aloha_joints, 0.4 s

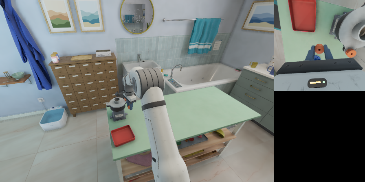R joints -4 41 81 0 58 -107, 680 42 1005, -1 0 -100, 93 36 -1, 29. Torso joints 547. Camera 10 132 1598, 81 -18 -55, -21 -98 0
[-0.068, 0.715, 1.421, 0.001, 1.013, -1.876, 0.26, 0.547]

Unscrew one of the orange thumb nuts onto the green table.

[-0.020, 0.739, 1.534, 0.007, 0.877, -1.615, 0.00, 0.547]
